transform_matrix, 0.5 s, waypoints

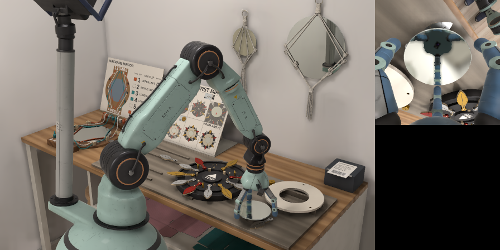R 371 -198 53, 0 0 -100, -25 97 0, 132, tips 0 -74 147, 64 37 147, -64 37 147. Base. Camera -857 -932 950, 71 59 -38, 64 -77 -2
matrix: -0.969 -0.249 0.000 0.371 -0.249 0.969 0.000 -0.198 0.000 0.000 -1.000 0.053; gripper: 0.132; thumb: 0.000 -0.074 0.147; index: 0.064 0.037 0.147; middle: -0.064 0.037 0.147
base: 0.000 0.000 0.000

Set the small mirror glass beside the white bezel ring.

gripper: 0.114; thumb: 0.000 -0.068 0.147; index: 0.056 0.032 0.147; middle: -0.055 0.031 0.147
